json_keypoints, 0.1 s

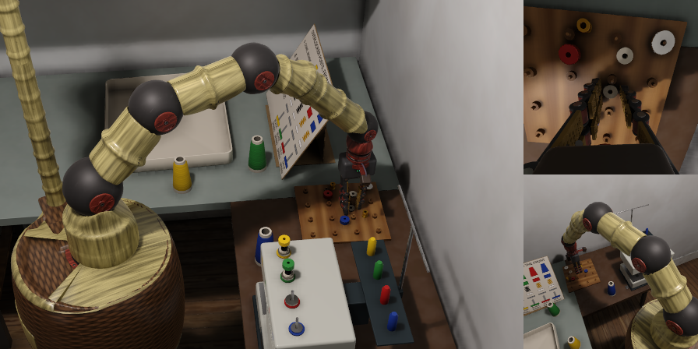R 728 2 29, -1 0 -100, 96 -26 -1, 27. Base. Camera -168 -1185 1521, 33 65 -69, 89 -46 0
{"arm": {"points": [729.2, 1.9, 149.3, 704.9, 8.3, 29.6, 750.7, -4.2, 29.0]}, "base": [0.0, 0.0, 0.000]}

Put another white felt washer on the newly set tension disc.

{"arm": {"points": [729.0, 1.8, 148.9, 704.9, 8.6, 29.2, 750.6, -3.9, 28.6]}, "base": [0.1, 0.0, 0.000]}
